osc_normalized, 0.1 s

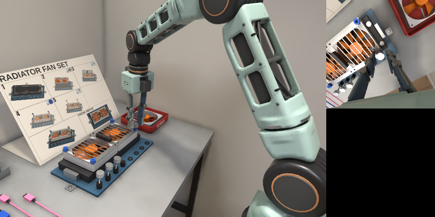R 547 -124 104, 0 0 -100, -15 -99 0, 31. Base. Camera 54 441 505, 51 -75 -42, -80 -59 9

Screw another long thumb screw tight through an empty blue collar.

[0.000, -0.001, 0.003, -0.001, -0.001, 0.062, 0.53, 0.000, 0.000, 0.000]
